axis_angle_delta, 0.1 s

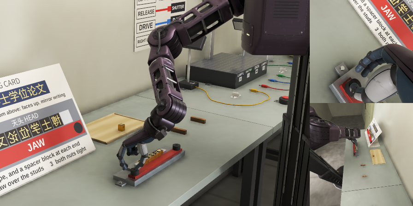R 434 89 848, 2 1 -100, 95 -33 1, 22, tips 15 27 101, 20 62 105, 5 63 105, -8 34 53, -18 33 48. Base. Camera 489 1350 1448, -8 -95 -31, -100 8 3

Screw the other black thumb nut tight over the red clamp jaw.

position: -0.5 -0.1 -0.9; rotation: -0.31 0.80 0.52 1.1; gripper: 5.6; thumb: -1.0 -3.5 0.0; index: 0.0 0.0 0.0; middle: 0.0 0.0 0.0; ring: 0.0 0.0 0.1; little: 0.1 0.0 0.0
base: 0.0 0.0 0.0
